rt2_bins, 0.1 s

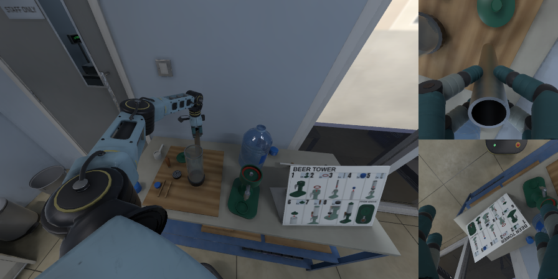R 365 -190 653, 0 0 -100, 0 100 0, 112, tips 19 -66 131, 19 66 131, -19 66 131, -19 -66 131. L 532 520 223, 0 0 -100, 60 80 0, 10, tips 19 13 130, 19 -13 130, -19 -10 129, -19 11 129. Base. Head 41 42. Camera 116 57 748, 55 49 -68, 66 -75 0

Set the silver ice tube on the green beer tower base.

0 128 128 128 128 128 128 0 128 128 128 128 128 128 128 128 128 128 128 128 128 128 128 128 128 128 255 128 128 128 128 128 128 128 128 128 128 128 128 128 128 128 128 128
